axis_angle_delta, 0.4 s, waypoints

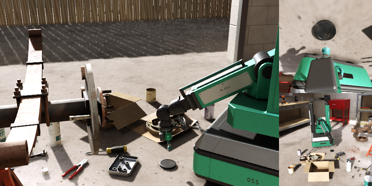R 428 152 88, -21 3 -98, 53 -84 -13, 40. Camera -207 1468 916, 49 -80 -34, -85 -52 -1

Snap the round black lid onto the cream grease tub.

position: 1.0 0.7 -5.0; rotation: 0.28 0.04 0.96 24.6
